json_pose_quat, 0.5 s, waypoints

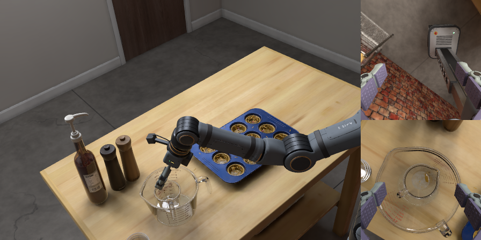R 739 -195 176, 41 -10 -90, -24 -97 0, 106. L 308 304 411, 0 0 -100, 0 -100 0, 106. Camera 495 649 1117, 15 -75 -64, -99 -11 -11
{"right": {"position": [0.739, -0.195, 0.176], "rotation": [0.026, 0.968, -0.120, 0.217], "gripper": 0.106}, "left": {"position": [0.308, 0.304, 0.411], "rotation": [0.000, 1.000, 0.000, -0.002], "gripper": 0.106}}

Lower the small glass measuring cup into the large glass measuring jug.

{"right": {"position": [0.663, -0.176, 0.233], "rotation": [0.026, 0.969, -0.121, 0.215]}, "left": {"position": [0.307, 0.304, 0.411], "rotation": [0.000, 1.000, 0.000, -0.001]}}
